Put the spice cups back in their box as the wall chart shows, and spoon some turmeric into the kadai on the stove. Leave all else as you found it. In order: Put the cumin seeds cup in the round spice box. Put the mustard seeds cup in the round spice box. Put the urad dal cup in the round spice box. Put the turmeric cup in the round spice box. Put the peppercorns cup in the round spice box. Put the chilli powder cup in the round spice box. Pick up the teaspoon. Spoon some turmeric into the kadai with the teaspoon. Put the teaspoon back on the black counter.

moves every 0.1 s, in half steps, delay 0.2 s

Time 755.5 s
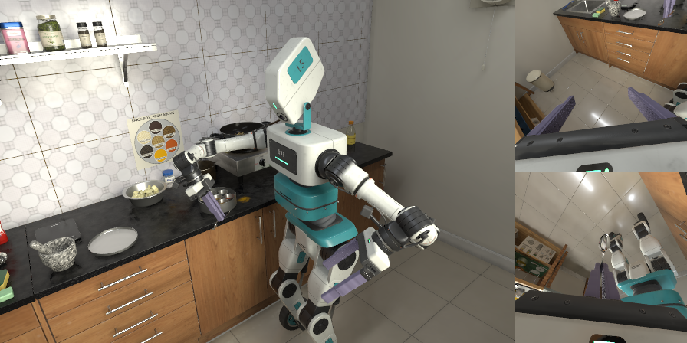C523 R459671535548587484532500595006e436627619 L538656426427568509519508598128e620653473

hold
B499500494
B499500484
B500500472
L498500502 B501500460
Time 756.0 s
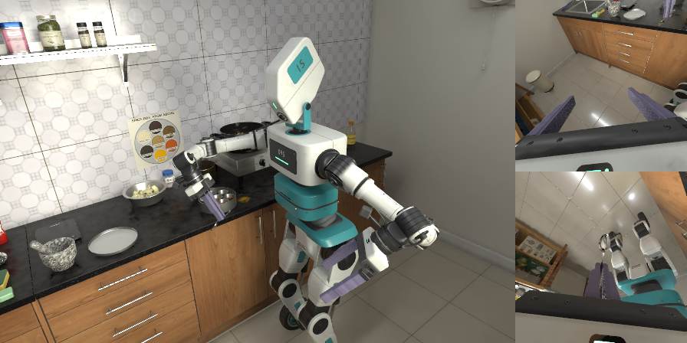C523 R458671537547587483533500594006e437627622 L535656426427568510521508597128e618653472

B500500450
R500500502 L498500500 B500500442
B500500435
L498500502 B500500429
L498500502 B500500425
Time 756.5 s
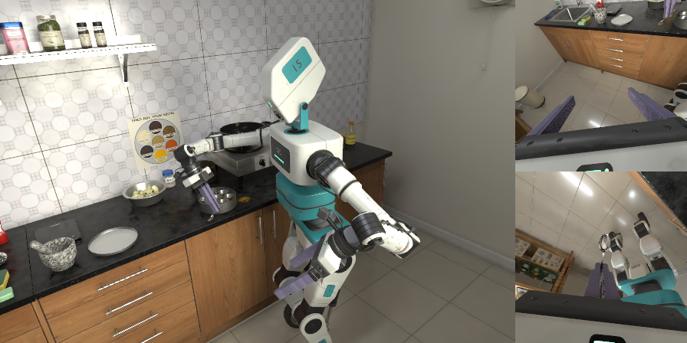C523 R451671557543587474551500586006e447627643 L505656433431568524540508591128e595653461

B500500423
B500500422
B500500424
B500500428
B500500433
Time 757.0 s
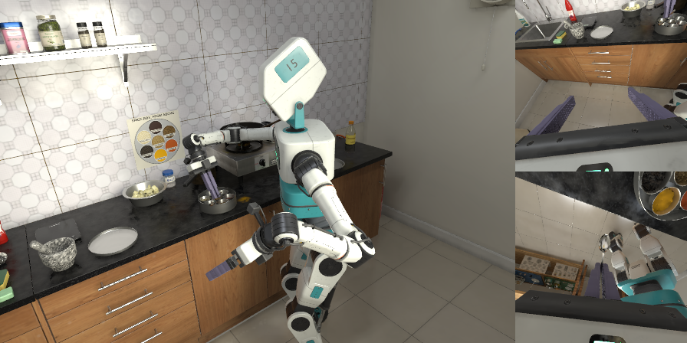C523 R448671587534587463574500568006e469627671 L464656453441568543564508576128e558653454

B500500440
B500500448
B500500457
L500500498 B500500468
B500500480
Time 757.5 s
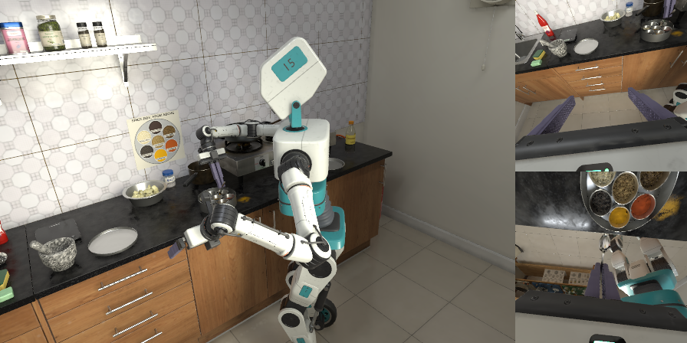C523 R452671609525586457587500550006e491627687 L439656475451568555579508561128e531653456

R498500498 L503500496 B500500491
hold
hold
hold
hold
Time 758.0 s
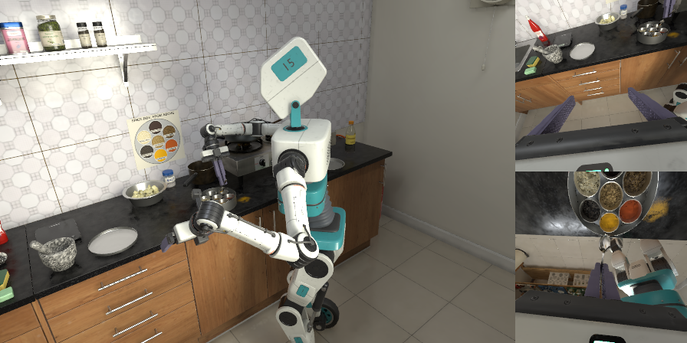C523 R453671613524587456588500547006e494627689 L435656479453568557581508558128e526653457

R500504502496500497500
R499512504491500494500
R498522510484502491500
R497530514476504487500
R497534516471504484500
R497538516469502483500
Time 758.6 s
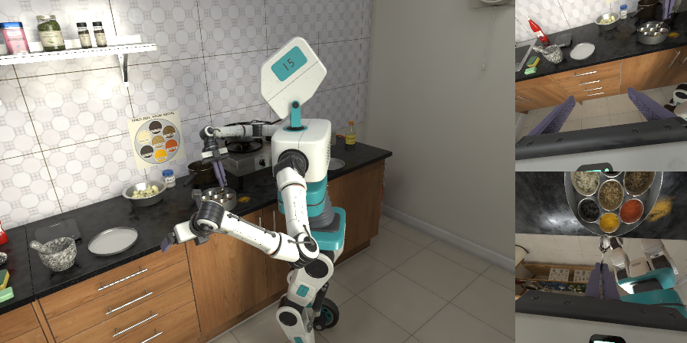C523 R452674614528581448589499546006e496632690 L435656479453568557581508558128e526653457

R497542516473502484500
R495546513476502487500
R496544509480500490500
R497540505487500493500
R500528500504500503500
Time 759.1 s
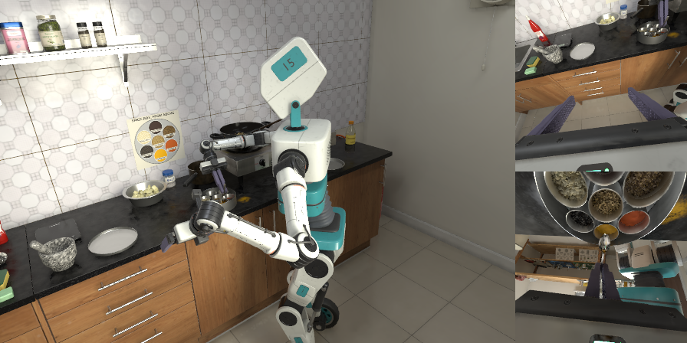C523 R451686618537560429589498545006e498645688 L435656479453568557581508558128e526653457

R503520496520500510500
R503514495530500514500
R503512495531500517500
R501512494531500517500
R501512496531500517500
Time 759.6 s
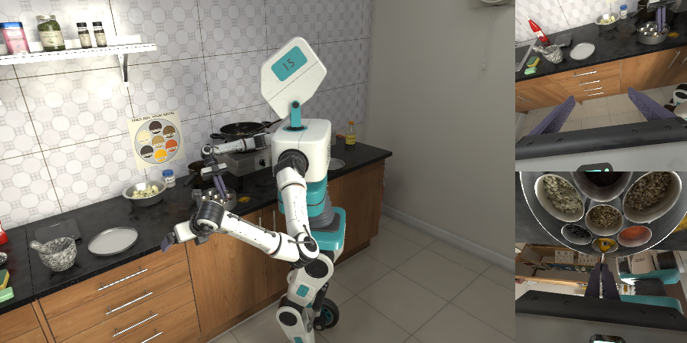C523 R452692618533570437589498545006e499642690 L435656479453568557581508558128e526653457

R500510498531500517500
R500508498531500517500
R503506495531500517500
R504504493533500517500
R504502493534500515500
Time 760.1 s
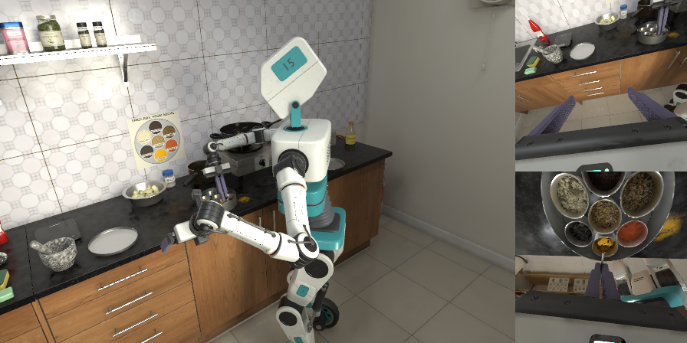C523 R452695617520590461590499544006e497635690 L435656479453568557581508558128e526653457

R506502491534500515500
R506504491531500517500
R504506491531500517500
R504506493532500515500
R503506495534500515500
